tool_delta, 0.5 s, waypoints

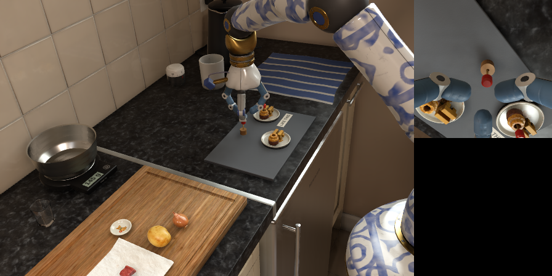R 46 591 973, 0 100 -1, 19 1 98, 25, tips 0 -21 133, 18 10 133, -18 10 133. Base. Camera 659, -5 56 83, 100 9 0

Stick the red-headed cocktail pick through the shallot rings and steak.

R506503507500501500501t500500500i500500499m500500499
